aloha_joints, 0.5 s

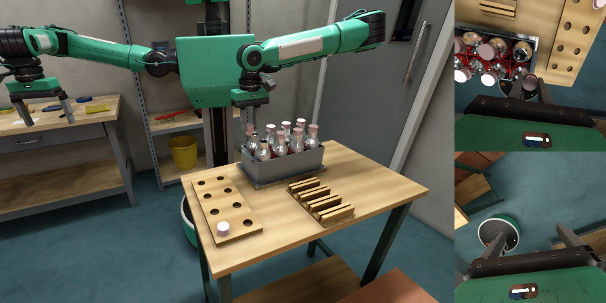R joints 5 105 -1 110 105 -89 19, 440 -536 257, 0 0 -100, 0 -100 0, 110. L joints 106 31 -100 119 -80 82 -80, 462 76 198, 2 0 -100, 25 -97 1, 30. Torso joints 585. Base. Camera 1114 -58 466, -88 8 -48, 11 99 -4
[1.846, 0.549, -1.751, 2.084, -1.403, 1.424, -1.390, 0.27, 0.092, 1.829, -0.018, 1.918, 1.840, -1.553, 0.332, 1.00, 0.585, 0.000, 0.000, 0.000]

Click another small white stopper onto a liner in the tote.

[1.868, 0.621, -1.735, 2.192, -1.380, 1.442, -1.353, 0.00, 0.090, 1.830, -0.016, 1.917, 1.840, -1.553, 0.331, 1.00, 0.585, 0.000, 0.000, 0.000]
